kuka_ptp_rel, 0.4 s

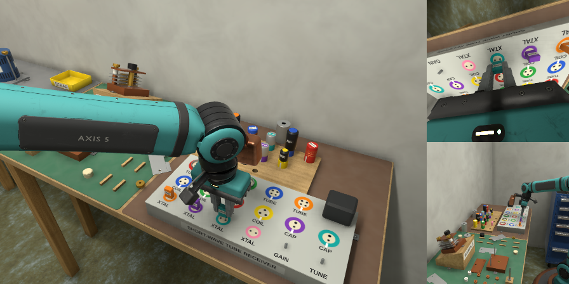R joints 24 -11 119 6 66 -44, 513 -183 83, 13 4 -99, -29 96 0, 20. Camera 187 -498 598, 55 58 -59, 72 -69 -1

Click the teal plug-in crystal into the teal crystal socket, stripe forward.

PTP_REL {A1 0.00, A2 0.66, A3 2.04, A4 0.08, A5 -2.66, A6 0.10}
GRIP(0.0)
